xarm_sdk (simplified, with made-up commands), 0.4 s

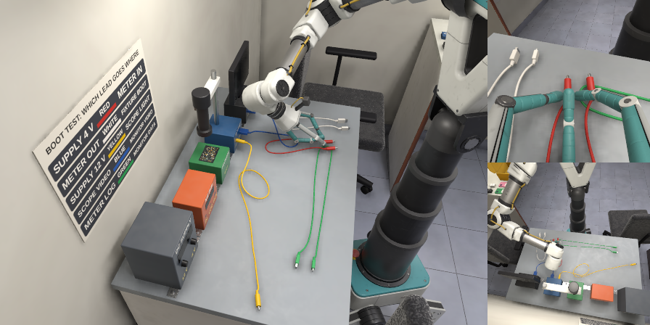R 223 -258 808, -73 5 -68, 43 81 -40, 21, tips 0 -15 200, 13 8 199, 18 -10 179. Base. Camera 624 592 1635, -12 -69 -71, -99 16 0
arm.set_servo_cartesian([222.9, -257.8, 808.1, -149.5, -37.9, 132.2])
arm.set_gripper_position(104)
arm.move_thumb(0.0, -15.1, 199.8)
arm.move_index(13.4, 7.6, 199.4)
arm.move_middle(17.9, -10.3, 179.1)
base.move(0.0, 0.0, 0.0)

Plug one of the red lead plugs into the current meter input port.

arm.set_servo_cartesian([223.5, -257.8, 805.4, -150.1, -38.1, 132.6])
arm.move_thumb(0.0, -14.4, 199.1)
arm.move_index(13.2, 8.1, 200.0)
arm.move_middle(17.8, -10.0, 179.1)
base.move(0.1, 0.0, 0.0)
